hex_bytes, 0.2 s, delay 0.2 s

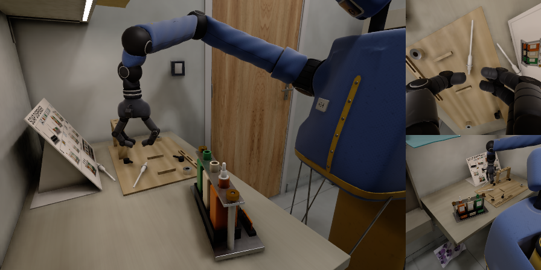R -240 288 749, 0 100 3, -100 0 0, 26, tips 0 -25 158, 15 23 159, -15 23 160. Base. Camera 401, 0 31 95, 100 0 0

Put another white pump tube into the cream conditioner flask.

7E27F282A7EF803598D53800800800800800800800800800800800800
